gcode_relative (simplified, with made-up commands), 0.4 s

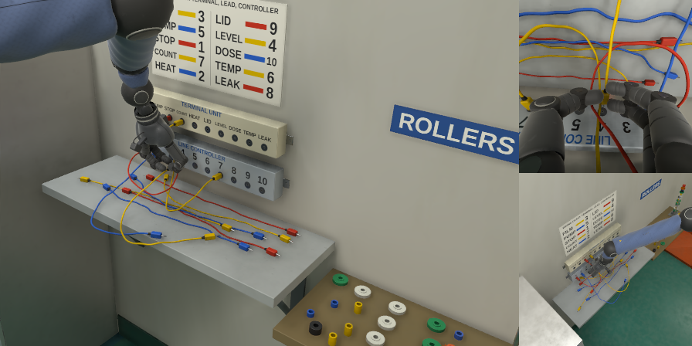R 920 -59 90, 38 7 -92, -18 98 0, 3, tips 0 -15 159, 15 9 162, -15 13 162. Base. Camera 162 -1105 697, 66 61 -43, 70 -72 5

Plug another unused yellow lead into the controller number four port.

G91 G1 X9.0 Y-0.6 Z4.2 A0.0 B1.5 C1.0 S0.0
